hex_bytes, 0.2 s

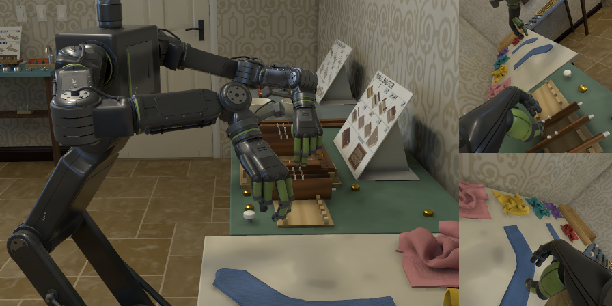R 73 434 1013, 0 100 0, 57 0 -82, 32, tips 15 24 124, 24 70 125, 6 70 125, -10 40 67, -21 39 59. L 181 478 1451, 0 100 1, 0 -1 100, 17, tips 15 -31 125, 24 -63 125, 7 -63 125, -10 -40 66, -22 -39 60. Base. Camera 588, -1 30 95, 100 2 0

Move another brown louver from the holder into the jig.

8037FD7FE800800800AA48008008008008008008008008008008008008008008007F77BE8A7800800800D21800800800800800800800800800800800800800800800800800800
